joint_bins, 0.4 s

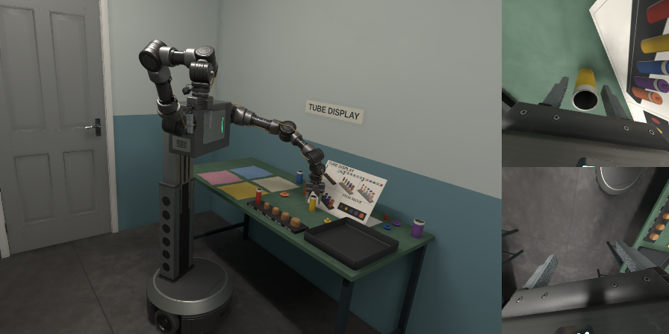R joints -6 147 8 96 -79 56 109, 385 -503 1372, 0 0 -100, 0 100 0, 110. L joints 83 14 -127 42 -57 22 59, 656 296 859, 0 0 -100, 93 38 0, 62. Torso joints 825. Base. Camera 1148 -1592 1636, -42 86 -30, 89 46 7

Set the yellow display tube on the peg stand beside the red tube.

128 128 128 128 128 128 128 255 128 127 128 127 128 129 128 125 128 128 128 128
